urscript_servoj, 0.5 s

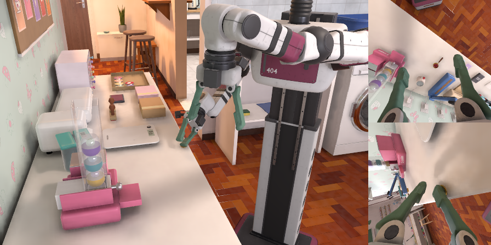R joints -56 19 111 -53 10 -6, 218 -336 27, 87 1 -50, -48 26 -84, 17. L joints 98 -1 21 -160 110 -149, 542 -47 311, 2 -1 -100, -6 100 -1, 100. Torso joints 766. Camera 1128 225 597, -78 -47 -42, -52 86 0
servoj([-0.9698, 0.3273, 1.9347, -0.9205, 0.1800, -0.1089]) # right
rq_move(213) # right
servoj([1.7044, -0.0208, 0.3702, -2.7896, 1.9260, -2.6065]) # left
rq_move(0) # left
set_torso([0.766])

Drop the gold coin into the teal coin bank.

servoj([-1.0099, 0.2664, 1.9426, -0.9357, 0.2162, -0.1487]) # right
rq_move(209) # right
servoj([1.7115, -0.0213, 0.3576, -2.7885, 1.9201, -2.6077]) # left
